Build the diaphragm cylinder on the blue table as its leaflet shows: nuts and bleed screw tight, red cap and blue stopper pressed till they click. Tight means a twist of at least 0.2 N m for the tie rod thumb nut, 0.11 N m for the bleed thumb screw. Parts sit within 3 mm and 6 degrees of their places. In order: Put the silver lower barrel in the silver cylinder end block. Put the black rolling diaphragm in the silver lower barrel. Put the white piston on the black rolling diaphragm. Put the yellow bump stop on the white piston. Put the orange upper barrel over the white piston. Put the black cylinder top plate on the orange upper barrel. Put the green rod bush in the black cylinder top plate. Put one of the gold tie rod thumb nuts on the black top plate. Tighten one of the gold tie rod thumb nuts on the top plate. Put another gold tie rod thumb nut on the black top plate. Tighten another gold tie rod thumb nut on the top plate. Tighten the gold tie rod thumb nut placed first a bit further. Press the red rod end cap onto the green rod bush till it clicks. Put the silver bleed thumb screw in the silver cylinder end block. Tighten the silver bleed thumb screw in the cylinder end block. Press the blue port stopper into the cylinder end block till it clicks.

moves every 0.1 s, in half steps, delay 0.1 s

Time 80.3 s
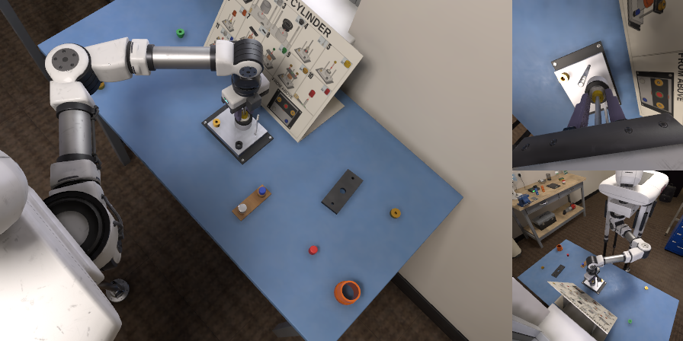C567 R512739390500600500581500558029e421683379

R502454498
R506422490
R513412474500500500505
R529432445
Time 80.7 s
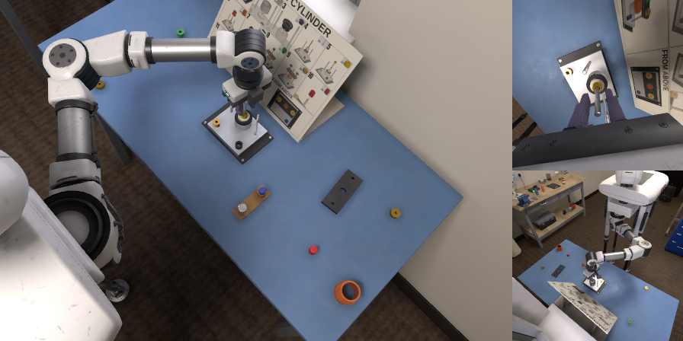C567 R512728388500600500581500558029e422679379

R546468419500498502508
R556494403500496502500e560494507
R560504399500496500503e568496504
R558508399500496498500e566498502
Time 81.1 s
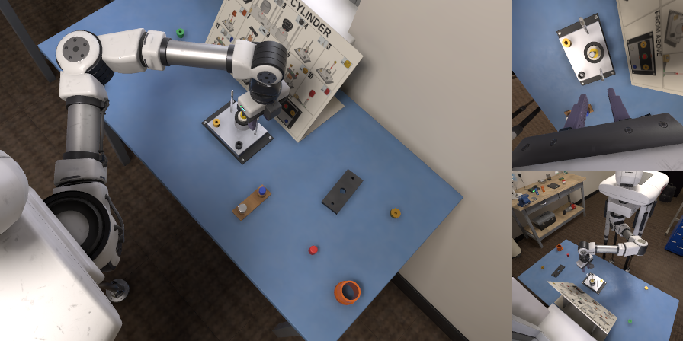C567 R522722372500600500580500560040e431673379

R558508399500496500504e574492498
R558506399498496500500
R558506399498498500503
R556508399498498500500
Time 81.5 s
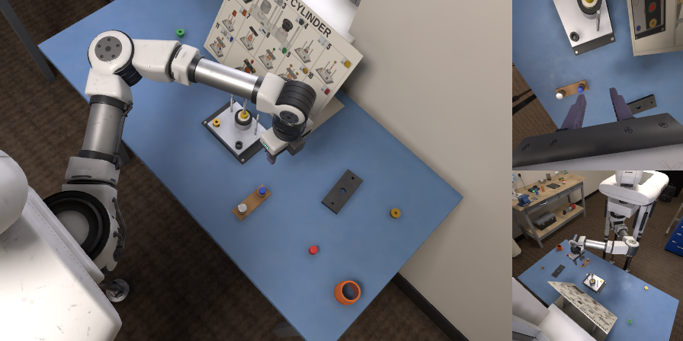C567 R534723351500600500578500562047e446672379

R556508399500496500504
R558508399
R558506399500496498503
R558506399498496498500
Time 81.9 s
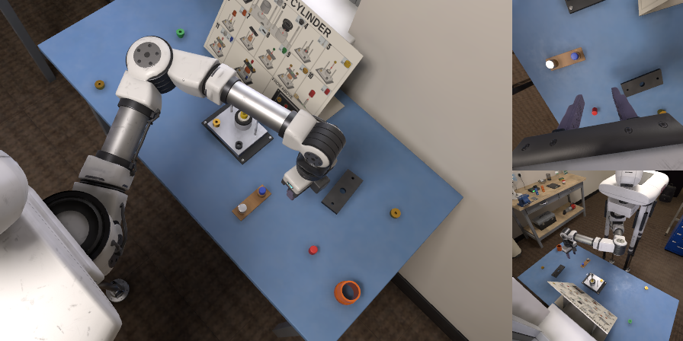C567 R546725330499600501577500564054e465670375

R558506401498496500503
R558508401
R558508399500496500504
R558506399500496498500
